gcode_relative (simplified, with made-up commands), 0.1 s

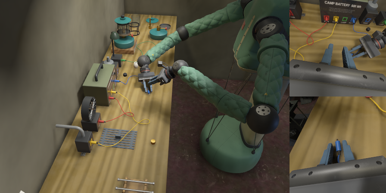R 730 226 16, -26 76 -59, 95 32 0, 26. L 702 339 179, 76 -18 -63, -23 -97 0, 26. Base. Camera 608 1473 1037, 9 -75 -65, -99 -12 0

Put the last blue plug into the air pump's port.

T1 G91 G1 X-0.1 Y0.5 Z-0.2 A0.0 B0.0 C0.0 S0.2
